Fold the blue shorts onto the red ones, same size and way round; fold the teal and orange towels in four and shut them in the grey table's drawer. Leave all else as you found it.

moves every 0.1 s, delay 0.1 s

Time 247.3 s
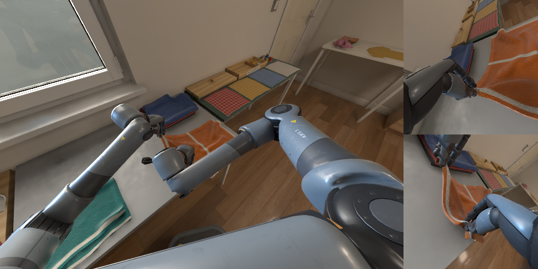C550 R479633320500600500526500596002t516537625i524556626m506554625r487548621e558573319 L447624353500600500473500404000t515462625i524445626m506445625r487452621e401605254 E488550

R512467510500497499500e516479502 L499478501501500500500
R513469511501496499500e518478501 L498477499501498499500
R514470512502496500500e521478499 L497477498501497499500
R516472513502496500500 L497477497502497500500
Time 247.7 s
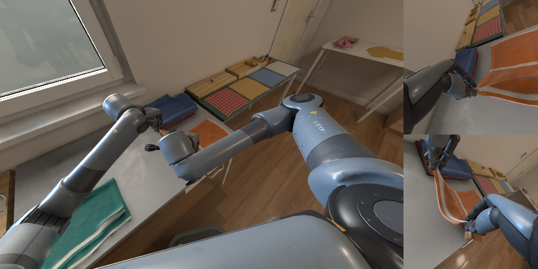C550 R484620324500600501522499598002t516537625i524556626m506554625r487548621e566564320 L447616353500600501474501403000t515462625i524445626m506445625r487452621e400602257 E488550

R516472515502496499500 L496477497502497500500
R516472515502497499500 L496477496502497499500
R514471514501496499500 L495475495502497499500
R512470514502496499500 L494473494502497500500
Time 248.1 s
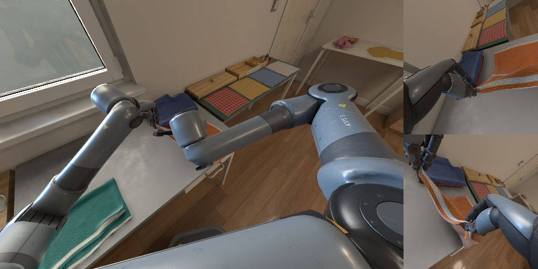C550 R492606331501600504515496599002t516537625i524556626m506554625r487548621e576556318 L445604351501600505479505402000t515462625i524445626m506445625r487452621e398601258 E488550

R509468512503495500500 L493470494502496500500
R505467509503494500500e512478493 L493469493503494500500
R502466509503494500500e510479494 L493468489504492500500e494492503
R500467508504493500500 L493468486504491500500
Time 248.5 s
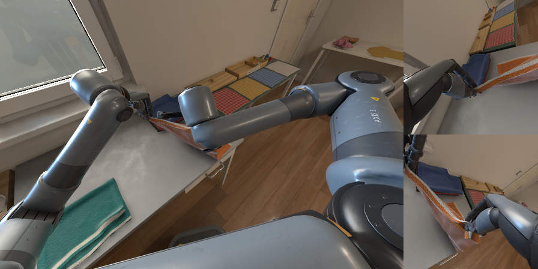C550 R495591336500600509507491599002t516537625i524556626m506554625r487548621e584547315 L442590348501600509486509401000t515462625i524445626m506445625r487452621e397598260 E488550

R499469508504492499500 L494469483504490500500
R499470509504493500500 L495470482504490500500
R499471508504493500500 L495469482504491500500
R498470508504493500500 L495469482503491500500m500509496
